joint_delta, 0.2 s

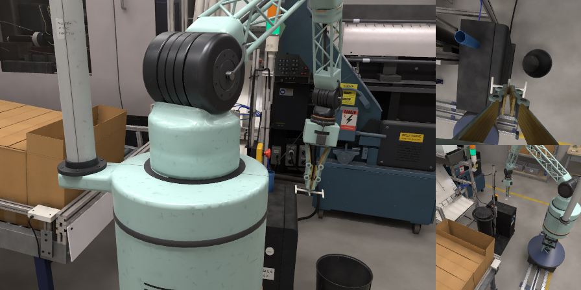R joints 24 60 101 8 24 -31, 723 -295 710, -5 8 -100, -1 -100 -8, 7. Torso joints 167. Base. Camera -623 -155 1268, 94 16 -30, 17 -98 2

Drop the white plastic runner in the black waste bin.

R512538463478478508494 B500500500
